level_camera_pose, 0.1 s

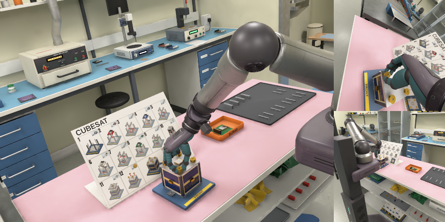R -43 597 865, 0 100 -1, -99 0 -15, 11, tips 16 33 124, 24 59 125, 6 58 125, -10 43 56, -22 41 51. Base. Camera 1585, -6 41 91, 99 14 0
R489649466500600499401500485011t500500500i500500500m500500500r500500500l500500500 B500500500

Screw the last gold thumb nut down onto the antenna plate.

R490649466500600500407500537000t502521492i497489495m500490495l501499501
